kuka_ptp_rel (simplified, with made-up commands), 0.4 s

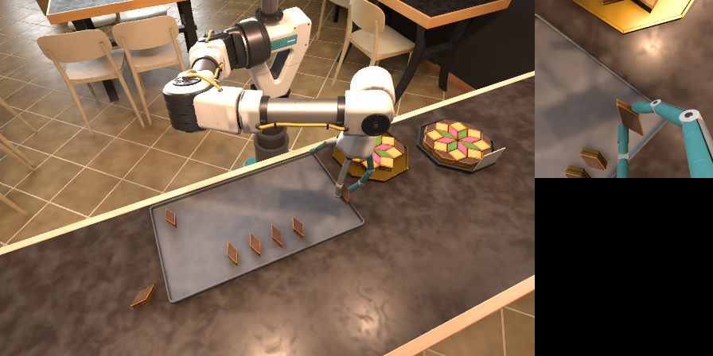R joints 114 30 -96 85 -79 96 -129, 578 -75 75, 0 -5 -100, 100 7 0, 105, tips 0 -138 177, 17 9 202, -17 9 202. Torso joints 240. Base. Camera 950 -452 721, -59 26 -77, 44 90 -4

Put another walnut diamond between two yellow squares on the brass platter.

PTP_REL {A1 -0.32, A2 -13.75, A3 0.04, A4 -8.06, A5 2.88, A6 -1.09, A7 23.86}
GRIP(90.0)
